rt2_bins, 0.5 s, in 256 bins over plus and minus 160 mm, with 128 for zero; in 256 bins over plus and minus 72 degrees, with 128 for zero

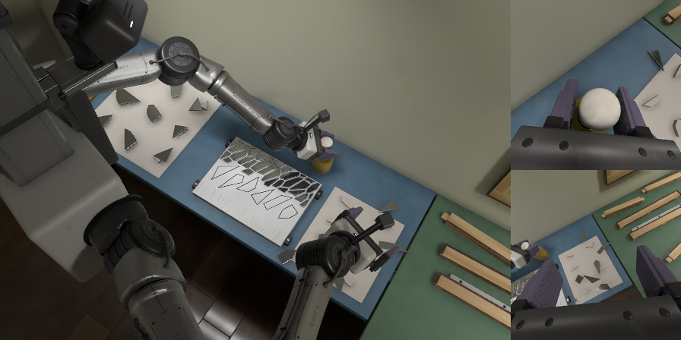R 417 -479 380, 82 -6 -57, -7 -100 0, 94. L 641 -178 101, 70 -47 -55, -56 -83 -1, 45. Base. Camera 11 -609 1323, 30 37 -88, 76 -65 -1

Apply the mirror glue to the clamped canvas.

0 128 128 128 128 128 128 0 128 128 141 128 128 128 171 128 128 128
